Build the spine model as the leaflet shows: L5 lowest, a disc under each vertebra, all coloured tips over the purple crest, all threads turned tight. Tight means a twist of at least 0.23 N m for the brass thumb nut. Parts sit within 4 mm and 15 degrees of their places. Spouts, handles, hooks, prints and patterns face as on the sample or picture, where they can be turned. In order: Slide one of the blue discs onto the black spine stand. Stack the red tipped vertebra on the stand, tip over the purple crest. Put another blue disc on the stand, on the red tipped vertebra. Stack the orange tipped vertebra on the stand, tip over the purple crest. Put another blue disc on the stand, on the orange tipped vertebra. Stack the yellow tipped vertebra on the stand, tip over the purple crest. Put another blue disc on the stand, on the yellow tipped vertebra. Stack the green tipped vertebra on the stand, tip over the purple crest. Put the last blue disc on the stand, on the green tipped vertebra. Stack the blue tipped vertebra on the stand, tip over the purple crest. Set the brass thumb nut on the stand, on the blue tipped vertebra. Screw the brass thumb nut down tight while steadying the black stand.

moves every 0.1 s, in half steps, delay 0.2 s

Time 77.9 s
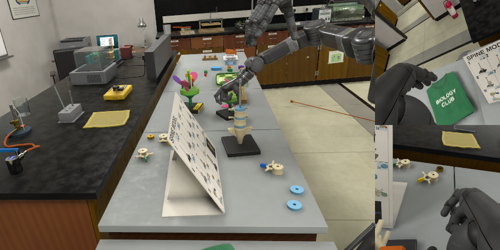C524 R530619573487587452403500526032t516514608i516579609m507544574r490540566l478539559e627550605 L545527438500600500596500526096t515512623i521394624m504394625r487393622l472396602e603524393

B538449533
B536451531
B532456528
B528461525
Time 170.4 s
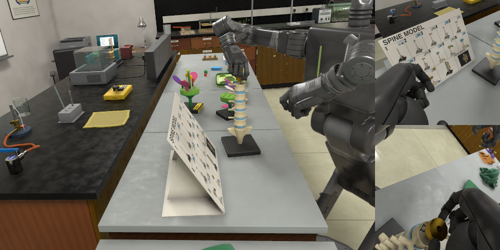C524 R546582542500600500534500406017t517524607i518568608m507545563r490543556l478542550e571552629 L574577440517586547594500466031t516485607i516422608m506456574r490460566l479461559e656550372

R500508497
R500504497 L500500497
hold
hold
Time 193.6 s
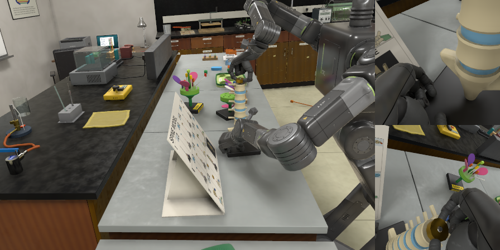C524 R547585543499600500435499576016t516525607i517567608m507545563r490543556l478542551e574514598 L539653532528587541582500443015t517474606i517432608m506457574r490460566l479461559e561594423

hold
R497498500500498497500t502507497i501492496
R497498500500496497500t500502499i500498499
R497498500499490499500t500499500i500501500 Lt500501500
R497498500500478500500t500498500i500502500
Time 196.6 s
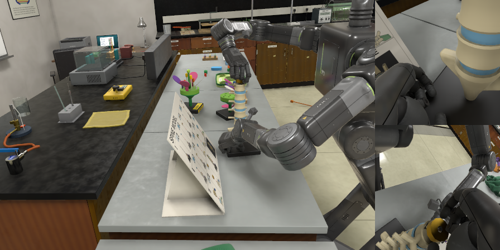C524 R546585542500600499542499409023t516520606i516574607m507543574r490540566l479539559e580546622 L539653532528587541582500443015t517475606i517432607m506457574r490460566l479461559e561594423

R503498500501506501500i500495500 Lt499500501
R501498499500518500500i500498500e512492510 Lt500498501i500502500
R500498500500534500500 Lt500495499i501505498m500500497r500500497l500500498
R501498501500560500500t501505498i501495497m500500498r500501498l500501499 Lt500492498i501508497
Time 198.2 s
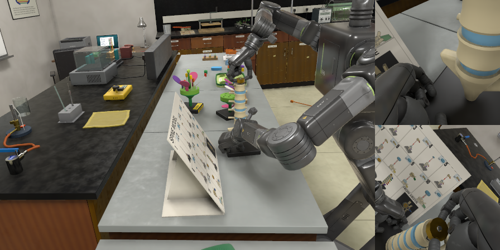C524 R546585544500600500401500489015t516525607i518567608m507544564r490541557l479540552e588526623 L539653532528587541582500443015t517474606i517431608m506457574r490460566l478461559e561593423

R499500499500616500500
R499498499500602500500m500501499r500502499l500501499
R499498499501580499500e464474427 Lt498504501
R499498499501548499500 Li499501501
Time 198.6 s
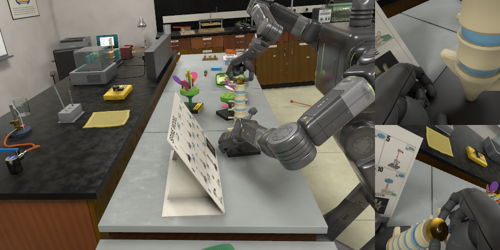C524 R547585543500600500420500560016t515525607i518567608m507545563r490542556l478541551e575517604 L539653532528587541582500443016t517475607i517431608m506457574r490460566l478461559e561593423

R497498500500522500500e495484477
Lt499502500
Li500501500
hold
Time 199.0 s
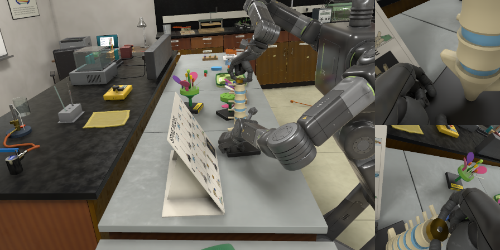C524 R547585543499600500435500576016t515525607i518567608m507545562r490543556l478542550e573514598 L539653532528587541582500443018t517476606i517431608m506457574r490460566l478461559e561593423

Rt503508497i501492497 Lt499500499
Rt500502499i500498499
R497500500499496499500t500499500i500501500 Lt499499499i500502500
R497500500500488497500t500498500i500502500
R499500499500472497500t500498500i500502500 Lt500499501
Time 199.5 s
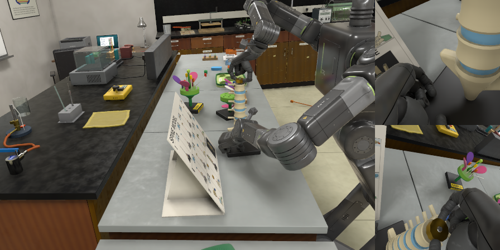C524 R547585543499600500434499575017t515524607i518567608m507545562r490543556l478542550e573514598 L539653532528587541582500443017t516476605i517431608m506457574r490460566l478461559e561593423

R500500500499446499500t500497500i500503500 Lt501499501
R500500500499420499500t500494500i499506500m500499503r500499502l500499501 Lt501498500
R501498501500404500500m500499506r500496504l501498505e555530588 Lt501499500
R503498500500396500500t501496499i499503499r500499505l500499504 Lt501499501
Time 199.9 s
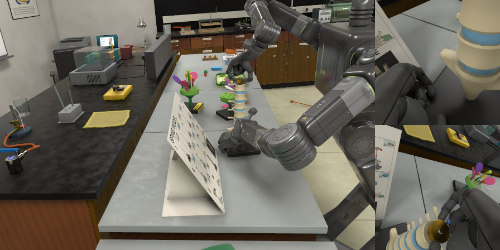C524 R546585543500600500413500549023t515520607i517571608m507545563r490543556l478542551e577517607 L539653532528587541582500443016t517475606i517432608m506457574r490460566l478461559e561593423

R504498499500392500500t501501499m500500506r500499503l501499505e572550594 Lt500499501
R503498500499392499500m500500505r500501504l501499504
R501498499497398500500m500499505l501499504
R500498497497406500500r500501503e545540545 Lt500500501
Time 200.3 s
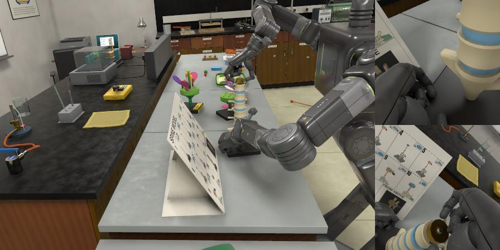C524 R546585543500600501401500486027t516518606i516574607m507544570r490541561l478540556e590526625 L539653532528587541582500443014t517474606i517433608m506457574r490460566l478461559e561594423

R500498497499410501500r500500502
R500498497499414501500
R500498497497412500500r500499501e493550510
R500498497500408500500r500499501e472564499 Li499500500
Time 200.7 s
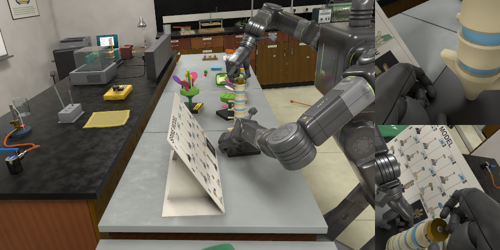C524 R546585543500600501430500428025t516519606i516574607m507543574r490541565l479539559e597533631 L539653532528587541582500443014t517474606i517433608m506457574r490460566l478461559e561593423

R502498496500402500500
R503500494500398500500 Lt499500501
R503498494500398500500
R503498497500414500500 Li499499500
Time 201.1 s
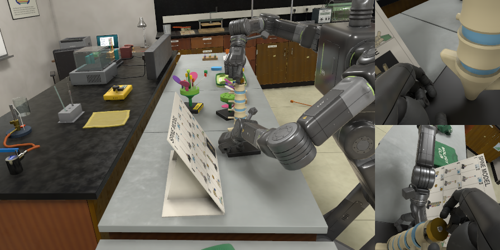C524 R546585543500600500488500401025t516519606i516574607m507543574r490540566l479539559e589543629 L539653532528587541582500443014t517474606i517433608m506457574r490460566l478461559e561593423

R503498497499438501500e462502468
R503498497500466500500
Lt499501500
hold
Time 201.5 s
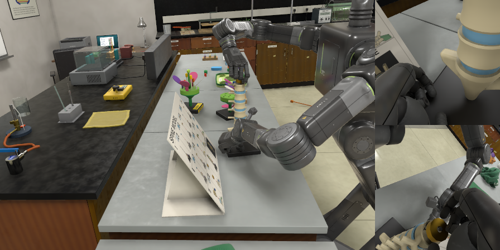C524 R546585542500600499541499409025t516519606i516574607m507543574r490540566l479539559e581545622 L539653532529587541582500443014t518474607i517432608m506457574r490460566l478461559e561593423

hold
hold
Rt501504500i500495500
R501498501500502500500 Lt498501501
R501498501500506500500t501504500i501495500
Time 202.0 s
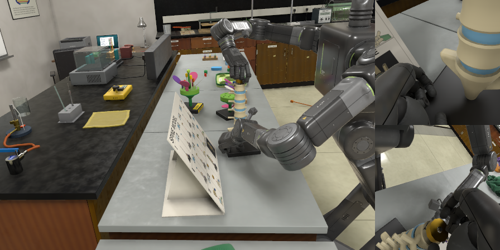C524 R546585542500600500543500410025t516519606i516574607m507543574r490540566l479539559e580545622 L539653532528587541582500443014t518474606i517432607m506457574r490460566l478461559e561594423

R501498501500512500500i500495500
R501498499500528500500i500500501
R500500500500548500500i500498500 Lt498502501
R500500500501576501500t500504499i501494498m500500498r500500498l500500499 Li499499501
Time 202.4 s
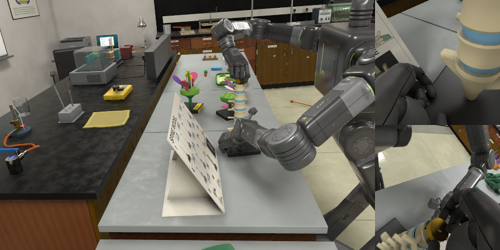C524 R546585543501600500537500407018t517523606i517569608m507543574r490540566l479539559e582545624 L539653532529587541582500443014t517474606i517432607m506457574r490460566l478461559e561594423

R501498501501598501500t500507498i501491496m500500497r500500497l500500497
R501498501499602501500t501508498i502491496m500500497r500500497l501500497e560466535
R501498501499596501500t501508498i502491496m500500497r500500497
R501498499499590501500t501509497i502490495m500500497r500500497l501501498
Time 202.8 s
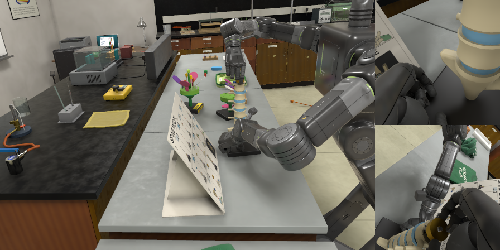C524 R546585543500600500474501404017t516524606i517568607m507543571r490540563l479539557e592541631 L539653532528587541582500443014t517474606i517432608m506457574r490460566l478461559e561594423

R501498499500588500500t501511496i502487495m500500497r500500497l500500498e511464498
R501498499500590500500m500500497r500500497l500500498
R500498497500590500500m500500497r500501497l500500498e480456475
R500498497500592500500 Lt498503502
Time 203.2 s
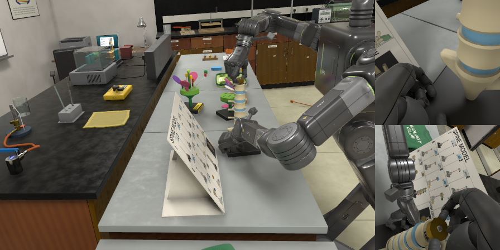C524 R546585544501600500427501431016t517524606i517568608m507543568r490540560l479540555e596534631 L539653532528587541582500443014t517474606i517432608m506457574r490460566l478461559e561593423

R502498496500598500500m500500497r500501498l500501498e447448443
R500500497501606501500
R500500497501612501500
R499498496501616499500m500501499r499501499l500501499e423450391
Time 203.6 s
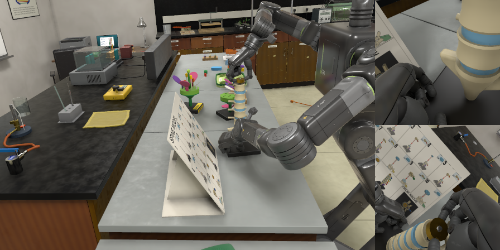C524 R546585544501600499400500491016t517524606i517568608m507543564r490541557l479540552e586524621 L539653532528587541582500443015t517474606i517432608m506457574r490460566l478461559e561593423

R499498496501610499500 Lt499503501
R499498496503590500500e458460411
R499498496503560500500e481462436
R497498497501530499500
